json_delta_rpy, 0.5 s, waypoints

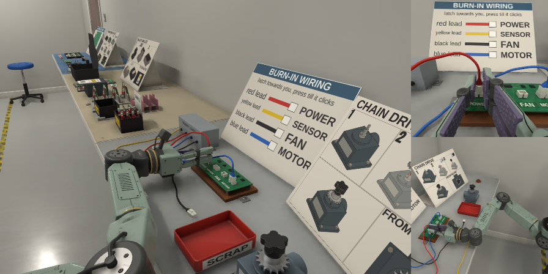R 815 308 911, 98 19 -8, 19 -98 1, 11. Camera 578 -444 1296, 28 88 -39, 95 -30 0

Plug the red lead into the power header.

{"arm": {"position": {"x": -0.1, "y": 0.1, "z": -6.8}, "rotation": {"roll": 0.3, "pitch": -0.1, "yaw": -0.1}, "grip": 0.00}}
